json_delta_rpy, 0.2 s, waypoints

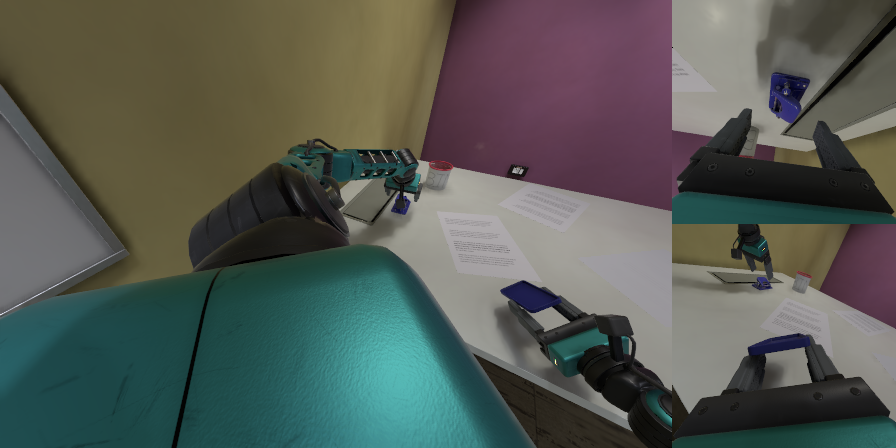R 508 254 79, 18 95 -24, 89 -6 45, 54. L 463 721 70, 38 49 -79, -78 62 1, 86. Camera 61 84 489, 19 77 -61, 97 -24 0

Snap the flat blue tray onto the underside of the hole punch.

{"right": {"position": {"x": 0.0, "y": -0.1, "z": 0.0}, "rotation": {"roll": 0.0, "pitch": -0.1, "yaw": 0.0}, "grip": 0.47}, "left": {"position": {"x": 9.3, "y": 12.1, "z": -13.5}, "rotation": {"roll": 0.0, "pitch": 0.0, "yaw": -0.5}, "grip": 0.77}}
